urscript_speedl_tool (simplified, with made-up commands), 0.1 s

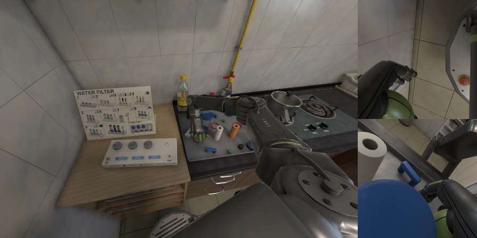R 118 589 437, 1 100 0, 18 0 -98, 66, tips 15 7 125, 24 88 126, 6 87 126, -10 40 66, -21 39 60. L -235 956 -185, 54 61 -59, 69 -71 -10, 96, tips 15 12 123, 21 -106 124, 4 -106 125, -13 -107 122, -28 -104 102. Base. Head -25 45. Camera 1443, 0 71 71, 100 0 0

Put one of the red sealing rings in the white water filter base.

right: speedl(in_tool([0.002, -0.002, 0.023, 0.00, 0.00, 0.00]), a=5)
right: rq_move(80)
right: set_thumb([0.000, 0.000, 0.000])
right: set_index([0.000, 0.000, 0.000])
right: set_middle([0.000, 0.000, 0.000])
right: set_ring([0.000, 0.000, 0.000])
right: set_little([0.000, 0.000, 0.000])
left: speedl(in_tool([0.000, 0.000, 0.000, 0.00, 0.00, 0.00]), a=5)
left: rq_move(0)
left: set_thumb([0.000, 0.000, 0.000])
left: set_index([0.000, 0.000, 0.000])
left: set_middle([0.000, 0.000, 0.000])
left: set_ring([0.000, 0.000, 0.000])
left: set_little([0.000, 0.000, 0.000])
set_base([0.000, 0.000, 0.00])
set_head([0.00, 0.00])
